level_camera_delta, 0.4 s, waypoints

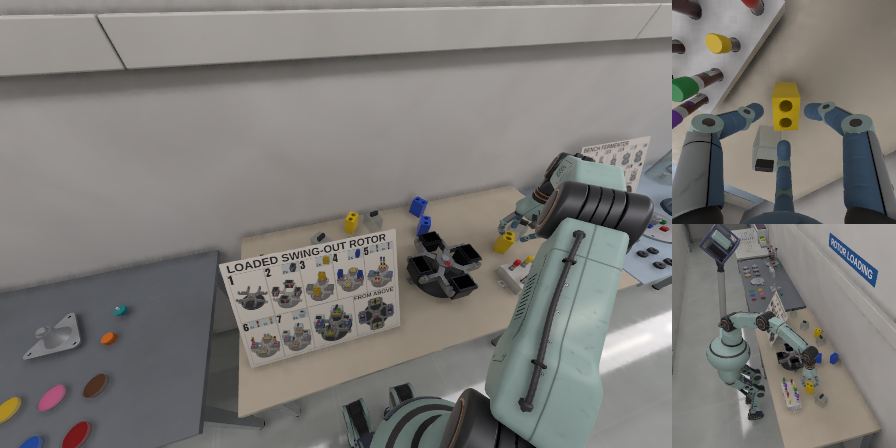R 620 585 517, 0 100 1, -46 -1 89, 54, tips 0 -35 147, 30 17 147, -30 17 146. Base. Camera 683, 0 73 69, 100 0 0

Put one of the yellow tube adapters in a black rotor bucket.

R499520504499500500488t500507500i495497500m504498501
